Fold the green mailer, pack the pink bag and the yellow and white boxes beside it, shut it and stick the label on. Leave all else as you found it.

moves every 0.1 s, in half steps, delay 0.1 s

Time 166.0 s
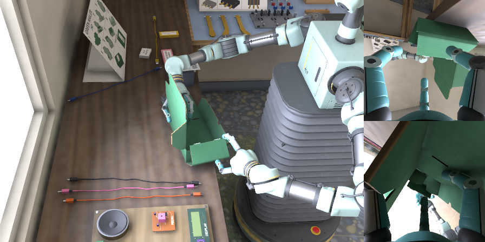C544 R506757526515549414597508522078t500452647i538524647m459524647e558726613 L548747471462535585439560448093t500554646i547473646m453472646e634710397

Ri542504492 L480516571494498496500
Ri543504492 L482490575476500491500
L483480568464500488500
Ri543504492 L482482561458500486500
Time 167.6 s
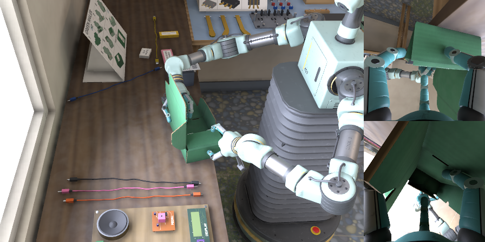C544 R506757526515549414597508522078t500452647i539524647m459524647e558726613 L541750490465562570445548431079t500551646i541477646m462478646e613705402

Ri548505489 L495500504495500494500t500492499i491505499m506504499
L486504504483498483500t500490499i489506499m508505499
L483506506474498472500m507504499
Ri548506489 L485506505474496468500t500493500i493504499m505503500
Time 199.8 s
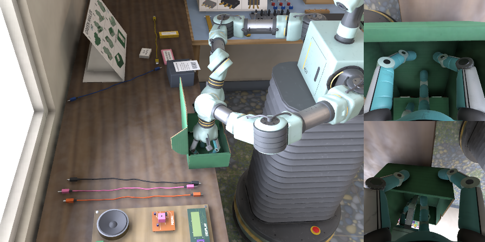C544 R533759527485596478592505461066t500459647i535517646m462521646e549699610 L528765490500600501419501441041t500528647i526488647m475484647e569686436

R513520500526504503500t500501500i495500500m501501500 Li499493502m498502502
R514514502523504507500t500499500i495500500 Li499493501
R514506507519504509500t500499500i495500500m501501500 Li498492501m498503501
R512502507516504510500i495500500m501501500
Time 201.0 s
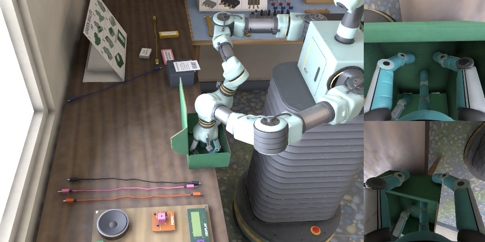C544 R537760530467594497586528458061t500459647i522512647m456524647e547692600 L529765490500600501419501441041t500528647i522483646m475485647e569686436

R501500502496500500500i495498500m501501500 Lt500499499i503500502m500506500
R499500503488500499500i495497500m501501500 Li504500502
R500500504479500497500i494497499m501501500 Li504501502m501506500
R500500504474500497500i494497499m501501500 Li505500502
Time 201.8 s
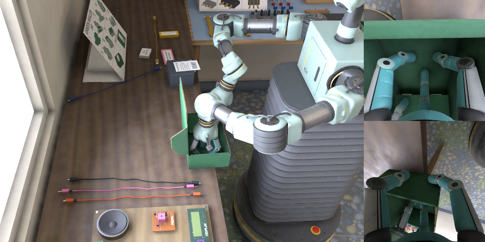C544 R537760531469592477587517453060t500459647i516507648m452527647e550700614 L529765491501600501419501441039t500527646i523485646m476487647e569686436

Ri492498499m501500500 Li505501502
Rt500507499i489496495m509495500 Lm500502501
R499500494510500502500
R498498492520500504500t500506499i489497495m510495500 Li506502503m500500501
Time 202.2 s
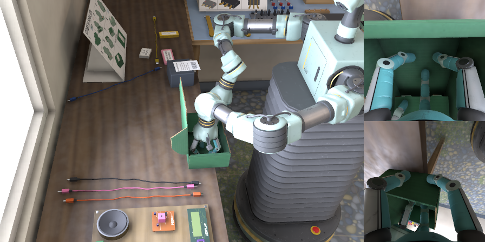C544 R537760531470592475587516453052t500464646i514504647m454526647e550701615 L529765491500600500419501441038t500527646i523485646m476489646e569686437

R500496491529500504500t500504499i490498496m509495499
R500496491530500504500t500504499i489498496m508496499 Lt500502501m499499501
R499496494525500502500i489498496 Li506503502
R499496494514500502500t500503500i489497496m507497500 Li507503502m499498501
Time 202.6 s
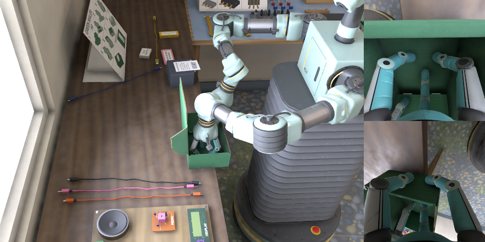C544 R537760530468594489586524456044t500469645i513503647m459522646e548695605 L529765491501600500419501441038t500527646i523485646m476489646e569686437

R498496496i488497496
Rt500502500m506497500 Lt500503501m499497501
Rt500502500i487497495m507497499 Li507504502
Rt500502500 Lm499496501
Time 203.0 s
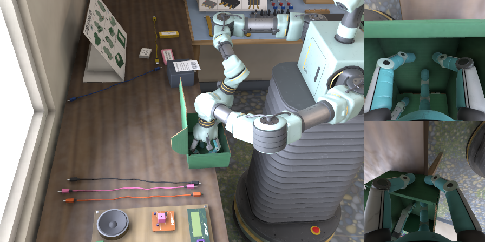C544 R537760531468594492586526457041t500472645i511502647m460522646e548694604 L529765491500600500420500441038t500527646i523485646m476489646e569686437

Rt500502500m507497499
Rt500502500i487497495m507497499 Li508505503m498495502
Rm507497499 Lt500504502
Rt500502500i487497495m507497499 Lm498494502
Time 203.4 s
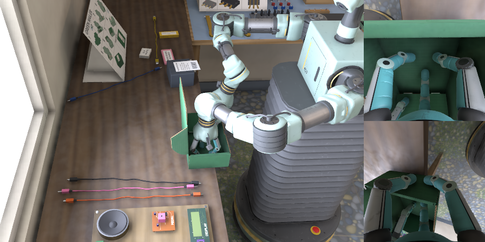C544 R537760531468594492586526457037t500474645i510501647m462521646e548694604 L529765491501600500420500440039t500527646i523485646m476488646e569686437

Ri487497495m508497499 Li508505503
Rm508496499 Li508506502m498494501
Rt500501500i487497494 Lt500504501i509506502
Rt500508503i503502500m507497502
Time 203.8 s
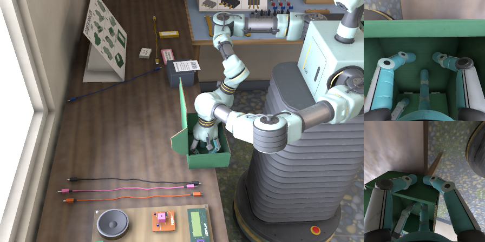C544 R537760531468594492586526457034t500475645i509500648m463520646e548694604 L529765491500600500420500440039t500527647i523485647m476486647e569686437

Ri505504500
Rt500509501i506505500 Lt500504501m497497501
R502500499t500507499i504505500
Rt500511496i501504500 Li507500502m496499501
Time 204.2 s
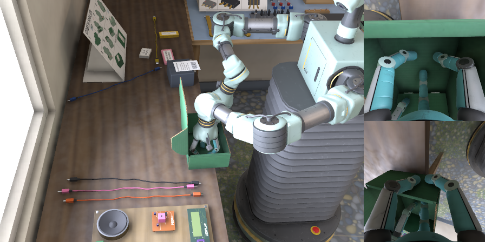C544 R537759530467594492586526457032t500483648i515503647m466520648e547694603 L528765491500600500419500441040t500528647i525491646m477484646e569686437

Rt500513495i497501501 Li507499503m496499502
Rt500515493i496498500 Lt500503501i507499503m496500502
Li507498503
Li507497503
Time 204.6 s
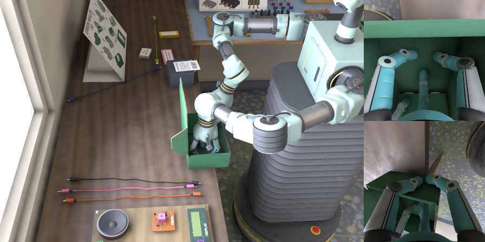C544 R537760531467594492586526456027t500488646i512504648m466521649e548694604 L529765491500600500419500441040t500529647i526491646m477484646e569685437

Rt500497501i499498500 Lm495501502
Rt500495501 Li507496503
Rt500494501 Lt500502501i507495503m495502502
Ri499499500m505498500 Li507494503
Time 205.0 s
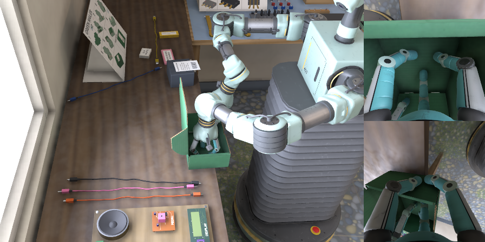C544 R537760530467594492586526457029t500484647i512501648m466519649e548694603 L529765491500600500419500441040t500529647i526491646m477484646e569686437

Rt500500499i498500499m505498500
Rt500504499i497500499m506498501 Li507493503m495503502
Li507492503
Li506491503m494504502
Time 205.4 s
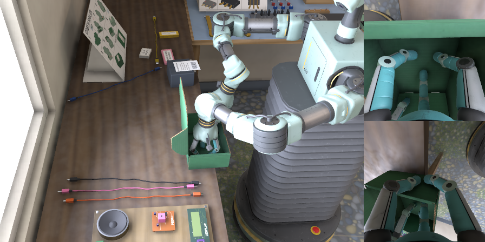C544 R537760530467594492586526457027t500484647i512501648m468519650e548694603 L528765491500600500419500441040t500528647i526491646m477484647e569686436

Rt500505499i498510499m512493498 Lt500502501
Rt500507498i500514499m511493498 Li506490503
Rt500509497i500514499 Li506489503m494505501
Rt500509497i499513498 Lt500502501i506489503
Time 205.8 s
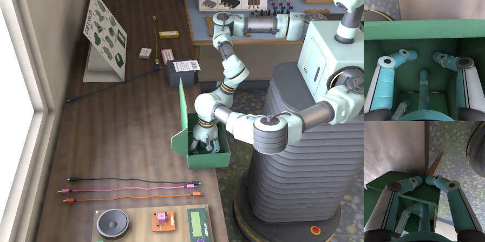C544 R537760530467594492586526457024t500487647i513508647m473517650e548694604 L528765490500600501419500441040t500528647i526490646m475486647e569686436

Ri495509498 Li505488503
Rt500506497i492505499 Li505488503
Rt500503498i491502500 Li504487503m497502502
Lt500504501i504486503
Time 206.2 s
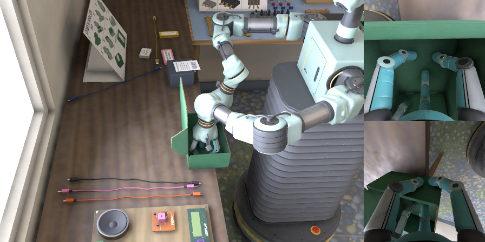C544 R536760531467594492586526457022t500489646i513510647m474516650e548693604 L528765490500600500419500441040t500527646i526489646m473488646e569685436

Lm498501502
Rt500497501i497495499 Li504487503m499500502
Rt500495501i496492498 Lt500503501i503489503
Rt500494501i494491496 Lm499499502
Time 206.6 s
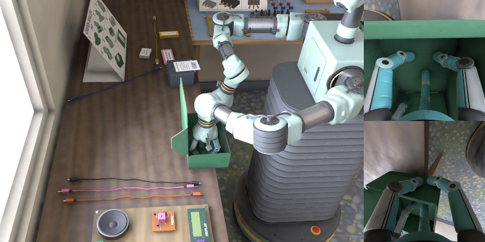C544 R537760530467594492586526457022t500486647i513505647m474514650e548694603 L528765490500600501419500441043t500529647i526483647m474489647e569686436

Rt500495501i491493496 Lm500498502
Rt500498501i491498496m507496498 Li503494503m500497501
Rt500503500i495499496m507497497 Li502495502
Rt500507498i498501497m508497500 Lt500500501i502496502m501496500
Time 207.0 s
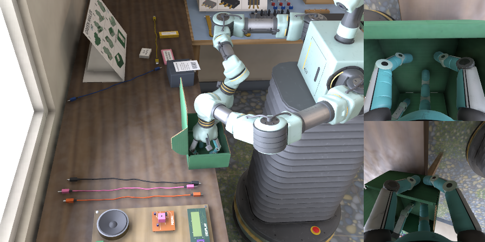C544 R537760530467594492586526457021t500483648i510500646m475513649e548694603 L528765490501600500419501441045t500530647i524479647m474488647e569685437

Rt500511497i500503498 Lt500499500i501497502
Rt500512496i502504500 Li501499502m502496501
Rt500512495i503505501 Li501500502
Rt500511494i503504503 Li501502502
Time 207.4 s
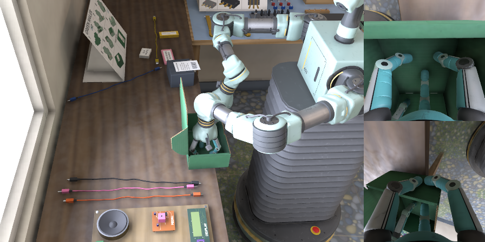C544 R537760530467594492586526457020t500487647i512503645m477515651e548694604 L528765490501600500419500441044t500529647i524479647m475486647e569685437

Ri501501503 Li501503502
Li501504502m501497500
Lt500498499i500504502
Li500505502
Li500506501m500498500
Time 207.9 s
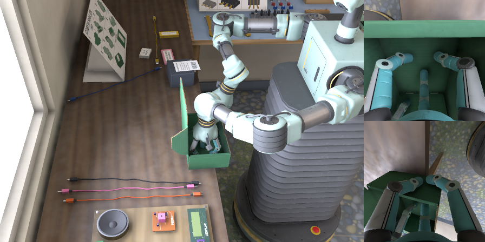C544 R537760530467594492586526456020t500488647i513505648m477515651e548694604 L529765490501600500420501441042t500529647i524480647m476486647e569685437

Lt500498500i501507502
hold
Li501508501m499498501
Li501509501
R504500498497498499500
R504502500488498497500 Li501510501m498499501
R503502501479500497500 Li501511501
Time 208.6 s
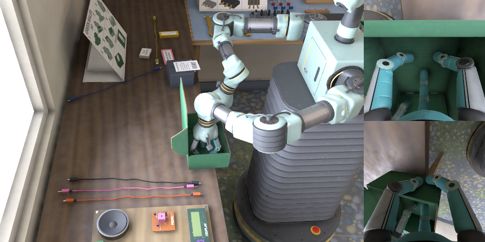C544 R537760530467594491586526456020t500488646i513504648m477515651e548695605 L529765490501600500420501440042t500528647i524481647m477485646e569685437

R504502503471500496500 Li501512501
R503502501471500496500 Li501512500m498499501
R503502501474498497500 Li501513500
R504500500479498497500 Li502512500
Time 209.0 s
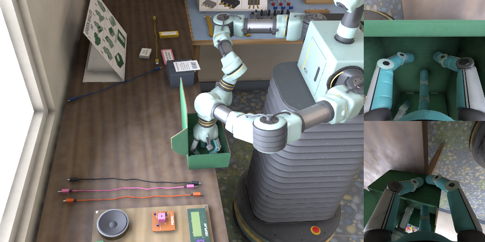C544 R536760531469592476587517453019t500490645i513504648m477516651e550701615 L529765490501600499420501440039t500528647i523486647m477485646e569685437

R504500498t500495502i499497498 Lm497500501
Rt500492503 Li503506500
Rt500490503 Lt500499500
R501500497509500500500 Li504503501m496501502
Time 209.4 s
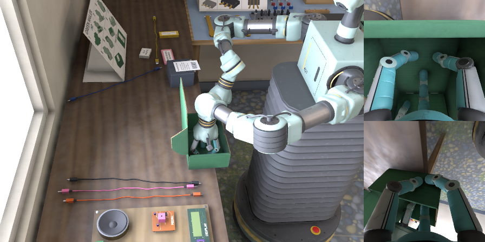C544 R537760530470590469587513453021t500484647i513501646m477513651e552704618 L529765490500600500420500441037t500527646i523492646m477484646e569686436

R500498496523500502500t500498501i498501500 Li505502501m496502502
R500496496536500505500t500504499
R500496496540500506500 Li504497502m496503502
R501498497533502504500 Lt500500501i504495502
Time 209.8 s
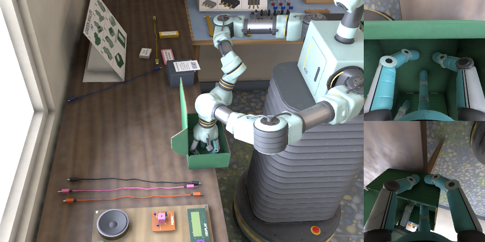C544 R537760530469593481587520455022t500481648i513502646m478513651e549697608 L529765490500600500419500441038t500527646i525495645m477484646e569686436

Rt500507498i499500500 Li503493502m495504502
Rt500511496i498500499 Lt500501501i504492503
R501500502t500514494 Li504492503m495505502
Rt500515493i497500499 Lt500503501i504491503
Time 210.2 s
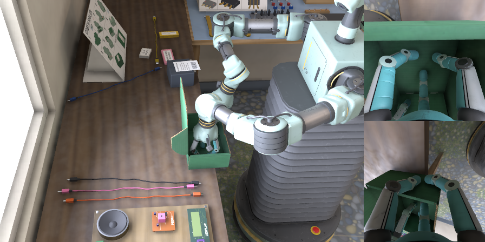C544 R537760530467594492586526457020t500485648i513502646m477513651e548694603 L528765490499600501419500441038t500526646i525493646m476485646e569686436

Rt500514492i498500499 Li505493503m496503502
Rt500501500i496502501m510493496 Li504492503
Ri495502501 Lt500504501i504492503m497500502
Rt500499501i495501501m510493496 Li503491503m497499502
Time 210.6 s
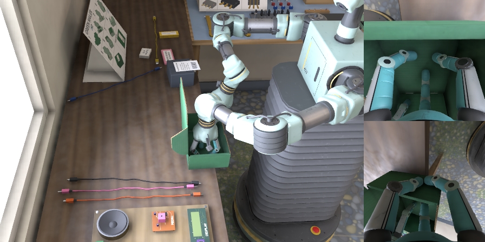C544 R537759530467594492586526457018t500487647i511502646m477514651e548694604 L528765490500600500419500441038t500526646i525489646m475489646e569686436

Rt500501499i494500500 Lt500504501m498498502
Rt500507497i492499496m516491493 Lt500504501i503490503
Rt500516492i482494488m527485486 Lt500504501i503489503m498497502
Rt500524486i473489478m537480476 Lt500504501m498497502
Rt500524485i472489478m539478474 Li503489503m498497502
